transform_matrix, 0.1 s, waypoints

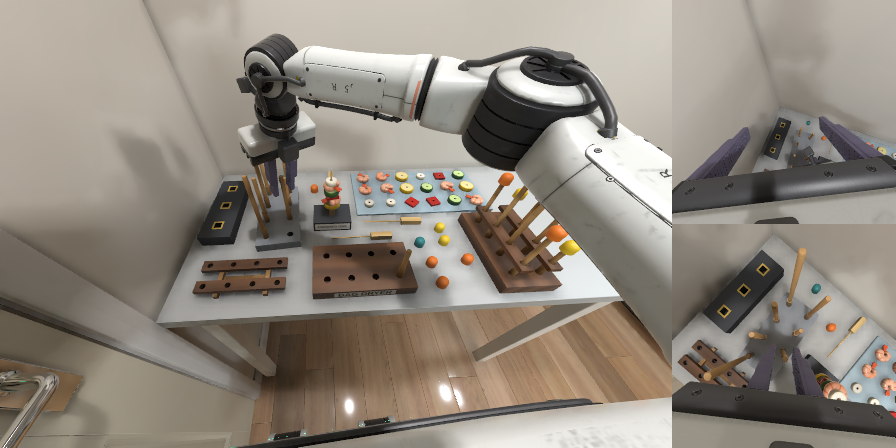R 582 68 130, 24 14 -96, 50 -87 0, 30. L 611 155 483, 52 24 -82, 42 -91 0, 128. Camera 149 -9 459, 67 -8 -74, -11 -99 0
right matrix: 0.833 0.499 0.239 0.582 0.480 -0.867 0.136 0.068 0.275 0.002 -0.961 0.130; gripper: 0.030
left matrix: 0.742 0.424 0.519 0.611 0.346 -0.906 0.245 0.155 0.574 -0.002 -0.819 0.483; gripper: 0.128

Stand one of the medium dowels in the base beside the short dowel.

right matrix: 0.835 0.496 0.239 0.583 0.479 -0.868 0.130 0.068 0.272 0.006 -0.962 0.130; gripper: 0.000
